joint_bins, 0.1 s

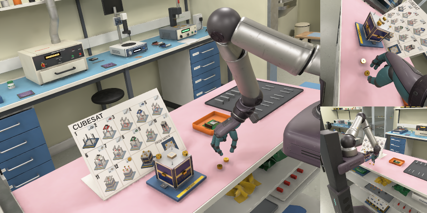R joints -25 63 -35 121 -62 -62 25, 430 57 911, 0 0 -100, 59 80 0, 29, tips 14 25 124, 24 68 125, 6 69 125, -10 40 66, -22 39 59. Torso joints 845. Base. Camera -223 833 1585, 73 -55 -41, -64 -75 -14

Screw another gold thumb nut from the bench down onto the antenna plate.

130 131 127 123 120 125 125 76 128 128 128 128 128 128 128 128 128 128 128 128 128 128 128 128 128 128 128
